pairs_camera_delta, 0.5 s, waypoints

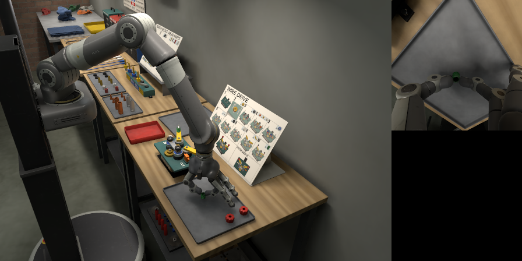R 31 243 1203, 1 86 52, 96 15 -25, 10, tips 0 -19 158, 30 116 164, 0 15 160, -30 115 164. Base. Camera 863, 1 -85 -52

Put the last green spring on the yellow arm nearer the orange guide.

position x=-7 y=-84 z=+19 rotation rx=+0.0 ry=-0.8 rz=-0.6 grip=-10 thumb thumb_x=+0 thumb_y=+8 thumb_z=-4 index index_x=+0 index_y=-14 index_z=+9 middle middle_x=+0 middle_y=-12 middle_z=-6 ring ring_x=+0 ring_y=-15 ring_z=+10 | base forward=+0 left=+0 turn_left=+0.0
